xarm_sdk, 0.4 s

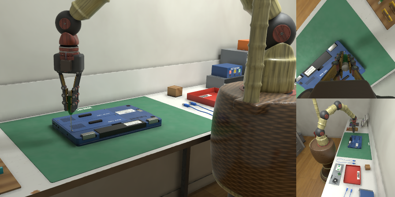R 467 521 130, 0 2 -100, 66 75 2, 13. Base. Camera -497 965 448, 74 -61 -27, -63 -78 2
arm.set_servo_cartesian([466.8, 521.0, 130.0, 178.9, -0.6, 138.6])
arm.set_gripper_position(83)
base.move(0.0, 0.0, 0.0)

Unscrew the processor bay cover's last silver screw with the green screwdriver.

arm.set_servo_cartesian([464.6, 516.8, 129.0, 180.3, -0.4, 194.1])
arm.set_gripper_position(0)
base.move(0.2, 0.0, 0.0)
